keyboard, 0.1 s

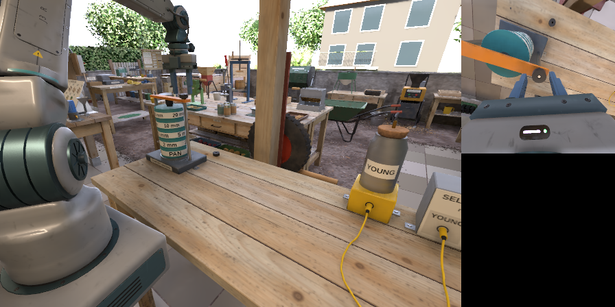R -176 99 804, 0 100 0, 97 0 -25, 46. Base. Camera 408, 0 40 92, 100 1 0

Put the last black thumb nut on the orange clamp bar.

> d12 r10 w6 i1 q1
